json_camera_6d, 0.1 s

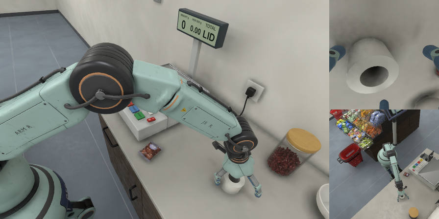R 260 242 614, 28 70 66, 96 -27 -11, 130, tips 0 -73 147, 63 37 147, -63 37 147. Camera 619, 6 -74 -66
{"arm": {"position": [0.260, 0.242, 0.614], "rotation": [-0.099, -0.657, 0.747, 0.956, -0.272, -0.112], "gripper": 0.130, "thumb": [0.000, -0.073, 0.147], "index": [0.063, 0.037, 0.147], "middle": [-0.063, 0.037, 0.147]}}

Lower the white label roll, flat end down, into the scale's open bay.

{"arm": {"position": [0.260, 0.242, 0.614], "rotation": [-0.099, -0.657, 0.747, 0.956, -0.272, -0.112], "gripper": 0.106, "thumb": [0.000, -0.059, 0.147], "index": [0.053, 0.030, 0.147], "middle": [-0.053, 0.030, 0.147]}}
